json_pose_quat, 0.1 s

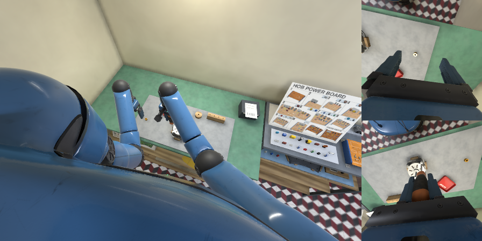R 428 244 230, 0 0 -100, -6 100 0, 30. L 400 480 164, 0 0 -100, -10 99 0, 94. Base. Head 25 60. Camera 91 29 912, 45 21 -87, 43 -90 0
{"right": {"position": [0.428, 0.244, 0.230], "rotation": [0.001, -0.030, 1.000, -0.002], "gripper": 0.030}, "left": {"position": [0.400, 0.480, 0.164], "rotation": [0.001, 0.051, -0.999, 0.000], "gripper": 0.094}, "base": [0.000, 0.000, 0.000], "head": [0.441, 1.053]}

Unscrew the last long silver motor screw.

{"right": {"rotation": [0.000, 0.217, 0.976, -0.002], "gripper": 0.024}, "head": [0.438, 1.053]}
